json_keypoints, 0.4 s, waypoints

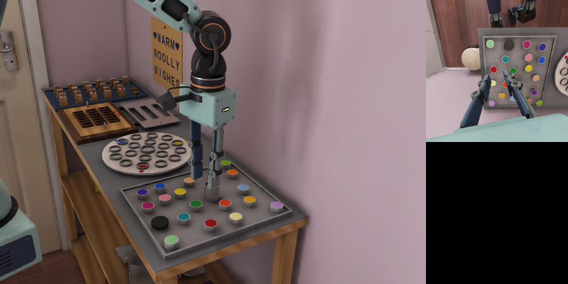R 407 -203 141, -1 1 -100, 0 100 1, 36. Camera -102 -724 568, 64 63 -44, 71 -70 3
{"arm": {"points": [408.1, -203.4, 261.2, 407.3, -230.8, 141.1, 407.3, -174.6, 141.4]}}

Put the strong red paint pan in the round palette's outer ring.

{"arm": {"points": [413.8, -218.0, 157.5, 413.4, -245.7, 37.5, 413.4, -189.5, 37.6]}}
